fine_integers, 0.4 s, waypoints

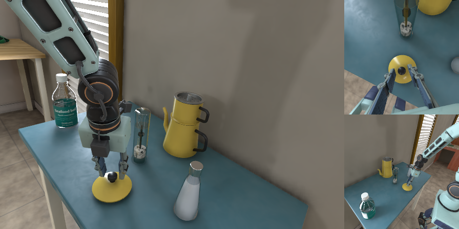R 378 -74 72, 21 12 -97, 49 -87 0, 41. Base. Camera 97 -380 468, 79 42 -45, 53 -84 14
37760,-7444,7195,-29606,-7742,-3634,4133,0,0,0

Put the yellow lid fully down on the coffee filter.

37779,-7471,6016,-29618,-7732,-3647,4138,-4,1,0
